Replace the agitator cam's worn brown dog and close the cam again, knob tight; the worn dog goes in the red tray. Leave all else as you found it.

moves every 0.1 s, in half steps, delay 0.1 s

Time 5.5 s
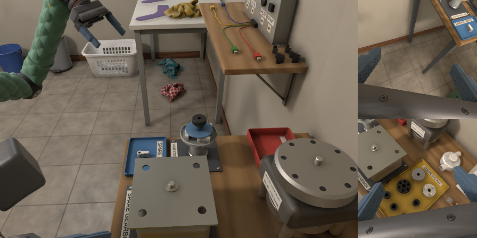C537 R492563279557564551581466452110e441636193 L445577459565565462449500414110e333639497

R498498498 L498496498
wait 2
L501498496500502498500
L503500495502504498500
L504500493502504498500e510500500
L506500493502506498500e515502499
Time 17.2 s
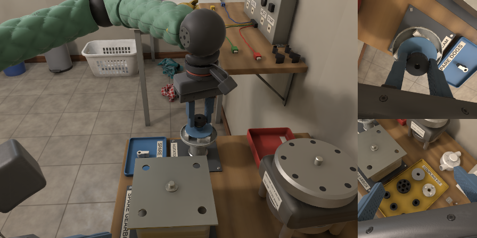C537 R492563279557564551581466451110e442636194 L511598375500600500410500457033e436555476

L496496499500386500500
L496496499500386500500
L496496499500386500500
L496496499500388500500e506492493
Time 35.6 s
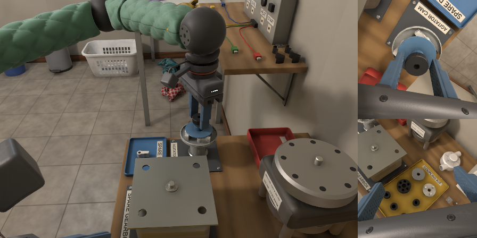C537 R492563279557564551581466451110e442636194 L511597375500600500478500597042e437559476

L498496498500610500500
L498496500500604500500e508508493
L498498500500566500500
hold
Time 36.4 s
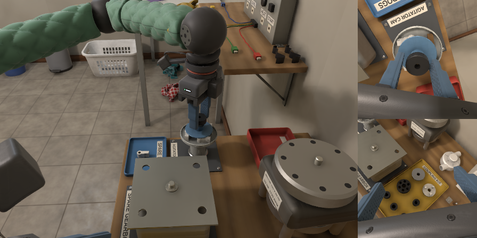C537 R492563279557564551581466451110e442636194 L511597375499600500555500583034e437560476

L496498499500500500466
L498498500500492500500
L498498500500454500500
L498498500500412500500
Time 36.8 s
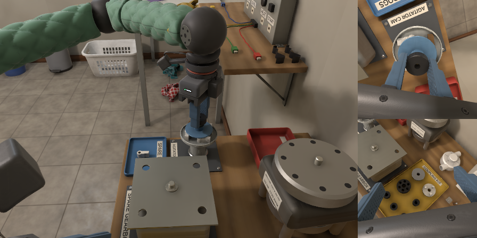C537 R492562279557564551581466451110e442636194 L511597375499600500543500590032e437560476

L498498500500390500500e505498495
L498498500500388500500
L498498500502388500500
L498498500502386500500e506492493
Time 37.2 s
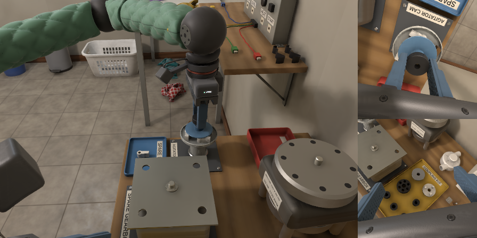C537 R492563279557564551581466451110e441636193 L511597375500600500462500593032e437559476

L498498500500390500500
L498498500502390500500
L498498500502386500500e505496495
L496498499500388500500
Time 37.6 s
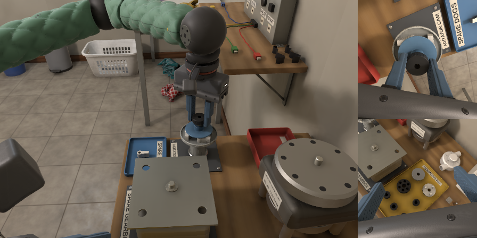C537 R492562279557564551581466451110e442636194 L511597375500600500406500535032e436557476

L496498499502388500500
L496498499502390500500e506490493
L496496499500386500500
L496496499500388500500
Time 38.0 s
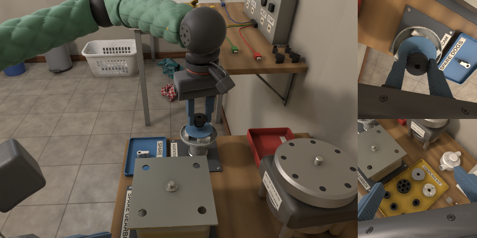C537 R492563279557564551581466451110e442636194 L511597375500600500411500454032e436555476

L496496499500390500500
L496496499500388500500e506492493
L496498499500386500500
L496498499500388500500
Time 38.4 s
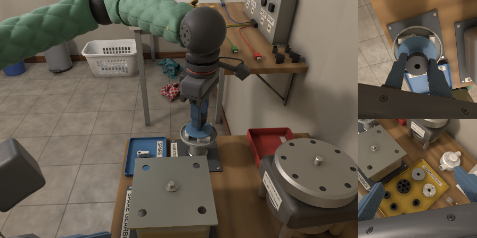C537 R492562279557564551581466451110e442636194 L511597375500600500475500403032e435553476

L496498499500388500500e506492493
L496498499500388500500
L496498499500388500500
L496498499500386500500e506490491
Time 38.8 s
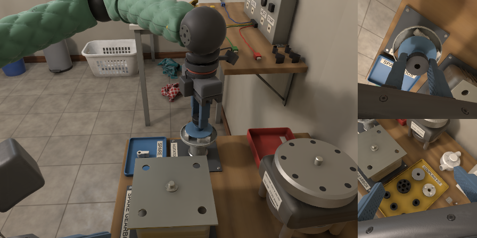C537 R492563279557564551581466451110e442636194 L511597375500600500554500416032e435551476

L496496499500386500500
L496496499500388500500
L496496499500388500500
L496496499500396500500e506490491
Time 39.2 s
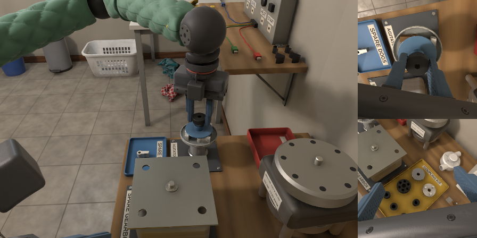C537 R492563279557564551581466451110e442636194 L511597375500600500599500484032e435548476

L496498499500434500500
L496498499500474500500
hold
hold
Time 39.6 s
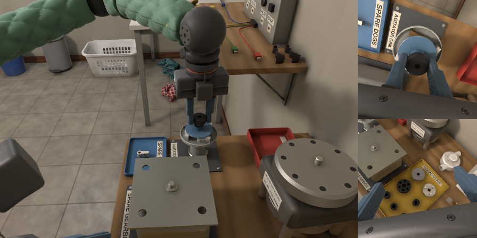C537 R492563279557564551581466451110e442636194 L511597375500600500599500514032e434546476

L496498499500502500510
hold
hold
hold
L498496498500508500500
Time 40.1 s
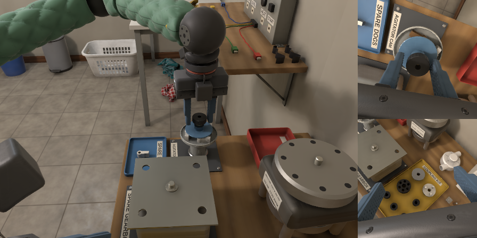C537 R492562279557564551581466452110e442636194 L511597375500600500599500514042e434547476

L498496498500546500500
L498496498500588500500
L498496500500608500500e512516492
L498496500500610500500
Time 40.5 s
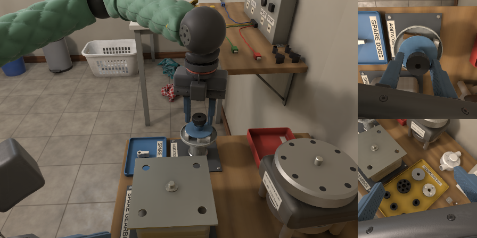C537 R492563279557564551581466451110e442636194 L511597375500600500592500461042e435549476

L498496500500614500500
L498498500500614500500e510514494
L498498498500610500500
L498496498500614500500
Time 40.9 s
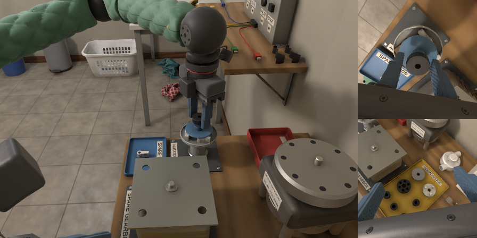C537 R492562279557564551581466451110e442636194 L511597375499600500532500405042e435551476

L498498500498612500500e507514495
L498498500498614500500
L498496500500610500500
L498496498500610500500
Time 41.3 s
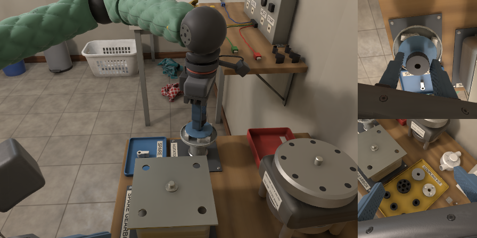C537 R492562279557564551581466451110e442636194 L511597375499600500451500413042e436553476

L498498500500612500500e507512495
L498498500498614500500
L496496499498612500500
L498496498500612500500e510510492
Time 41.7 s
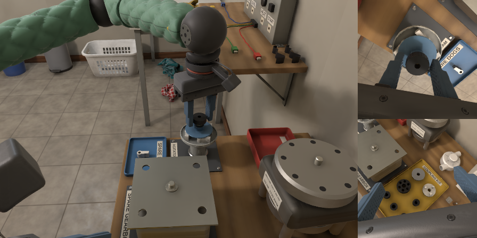C537 R492563279557564551581466451110e442636194 L511597375499600500406499467042e436555476

L498498498500614498500
L498496498500612498500
L498498500500614500500
L498496500500610502500e510512492
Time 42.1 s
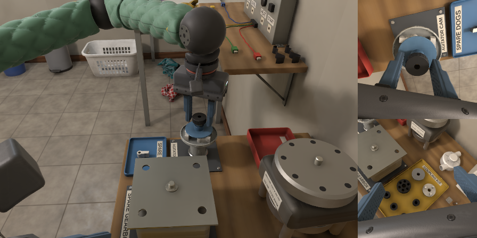C537 R492563279557564551581466451110e442636194 L511597375500600500412500548042e436557476

L498498500500612500500
L498496500500604500500
L496498499500568500500
hold
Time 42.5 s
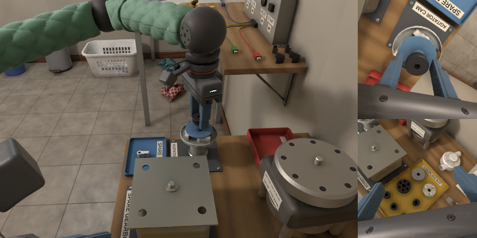C537 R492563279557564551581466451110e442636194 L511597375500600500473500596042e437560476

hold
L498496500500500500460
L498496500500500500460e505498495
L498496498500500500463
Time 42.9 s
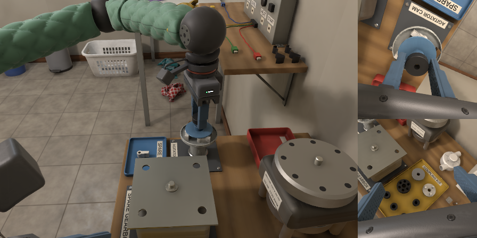C537 R492563279557564551581466451110e442636194 L511597375500600500475500597033e437560476

hold
L498496500500492500500
L498496500500452500500
L498496500500412500500
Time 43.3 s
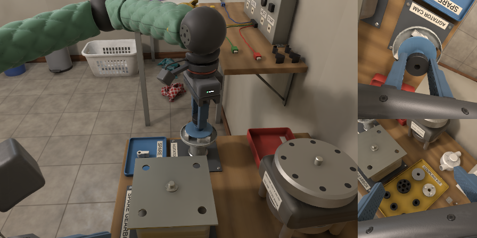C537 R492563279557564551581466451110e442636194 L511597375500600500461500592033e437559476

L498496500500392500500e506494493
L498496500500386500500
L498496500502388500500
L498496500502388500500e506490493
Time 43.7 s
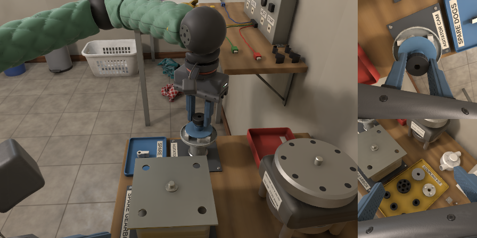C537 R492563279557564551581466451110e442636194 L511597375500600500406500535033e436557476

L498496500500390500500
L498496502500388500500
L498496502502386500500
L496496501502386500500e506490493
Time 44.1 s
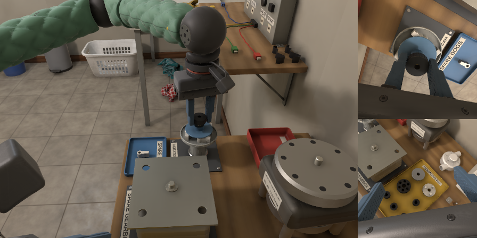C537 R492563279557564551581466451110e442636194 L511597375500600500411500454033e436555476

L496496499500388500500
L496496499500386500500
L496496499500388500500
L496496499500386502500e506490493
